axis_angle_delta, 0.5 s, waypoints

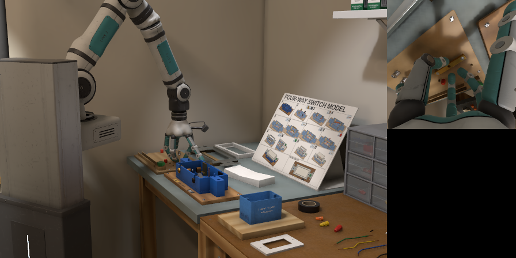R 449 -152 28, 0 0 -100, -85 52 0, 27, tips 0 -22 147, 113 -37 129, 13 17 147, -12 17 146, -113 -37 129. Base. Camera -1103 -1153 521, 84 51 -20, 52 -86 -1

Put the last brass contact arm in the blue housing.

position: 0.0 0.0 -1.6; rotation: -0.41 -0.89 -0.21 0.1; gripper: 2.8; thumb: 0.0 0.0 0.0; index: 0.0 0.0 0.0; middle: 0.0 0.0 0.0; ring: 0.0 0.0 0.0; little: 0.0 0.0 0.0
base: 0.0 0.0 0.0
